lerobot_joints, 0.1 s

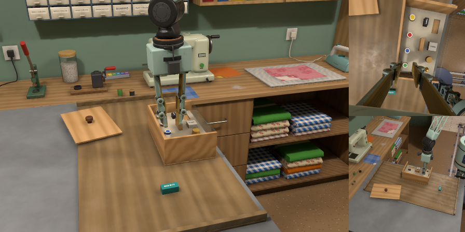R joints 36 39 113 -4 29 57, 588 -420 151, -4 -2 -100, -100 -1 4, 36. Torso joints 238. Camera 826 510 622, -23 -87 -44, -97 26 0
{"j1.pos": 36.0, "j2.pos": 39.0, "j3.pos": 112.9, "j4.pos": -4.1, "j5.pos": 29.4, "j6.pos": 57.1, "grip.pos": 20, "t1.pos": 238.3}

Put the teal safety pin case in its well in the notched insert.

{"j1.pos": 30.8, "j2.pos": 38.6, "j3.pos": 114.4, "j4.pos": -2.7, "j5.pos": 29.8, "j6.pos": 61.1, "grip.pos": 36, "t1.pos": 238.3}
